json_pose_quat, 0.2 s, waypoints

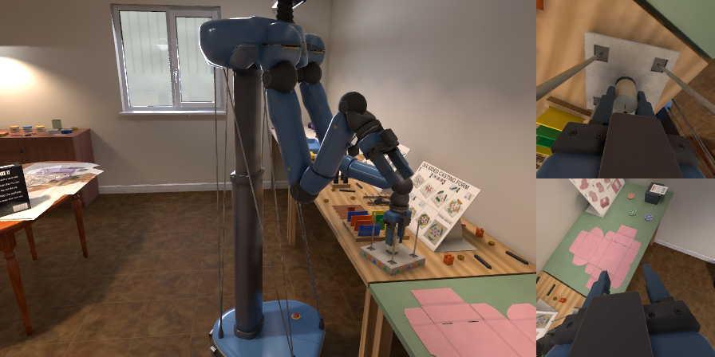R 463 -436 1257, 61 -35 -71, -50 -87 0, 60. L 495 -47 885, -1 0 -100, -71 -71 0, 39. Base. Camera 413 -1328 1523, -30 90 -31, 95 32 1
{"right": {"position": [0.463, -0.436, 1.257], "rotation": [0.097, 0.893, -0.240, 0.368], "gripper": 0.060}, "left": {"position": [0.495, -0.047, 0.885], "rotation": [0.001, 0.924, -0.382, -0.004], "gripper": 0.039}, "base": [0.000, 0.000, 0.000]}

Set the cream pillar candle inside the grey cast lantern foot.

{"left": {"position": [0.495, -0.048, 0.867], "rotation": [0.001, 0.924, -0.382, -0.002], "gripper": 0.033}, "base": [-0.001, 0.000, 0.000]}
